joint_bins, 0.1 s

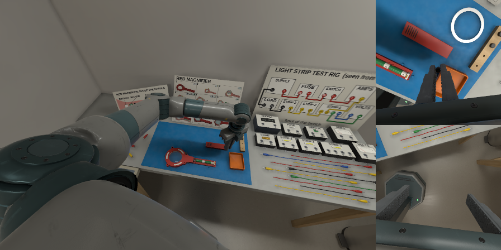R joints -15 124 15 121 -62 72 -145, 449 -426 431, 0 0 -100, 0 -100 0, 128. L joints 59 25 -78 95 -119 90 -52, 583 88 74, 1 0 -100, 87 -49 1, 11. Torso joints 898. Base. Head 33 50. Camera 120 41 756, 54 35 -77, 55 -84 0

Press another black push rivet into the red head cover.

128 128 128 128 128 128 128 255 124 140 127 144 127 128 132 13 128 128 128 128 128 128
